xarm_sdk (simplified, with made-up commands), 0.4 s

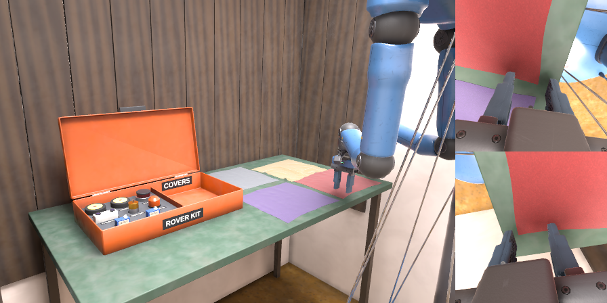R 326 -309 41, 0 0 -100, 100 0 0, 44. L 322 -28 40, 2 0 -100, -100 0 -2, 44. Base. Camera -348 1118 492, 75 -62 -24, -63 -77 1
right.set_servo_cartesian([325.9, -309.0, 41.4, -179.8, 0.0, 90.2])
right.set_gripper_position(396)
left.set_servo_cartesian([322.4, -27.5, 40.1, -178.8, 0.1, -90.0])
left.set_gripper_position(394)
base.move(0.0, 0.0, 0.0)

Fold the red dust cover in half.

right.set_servo_cartesian([330.5, -307.8, 13.9, -180.0, 0.0, 90.2])
left.set_servo_cartesian([324.8, -29.4, 13.6, -178.6, 0.0, -90.0])
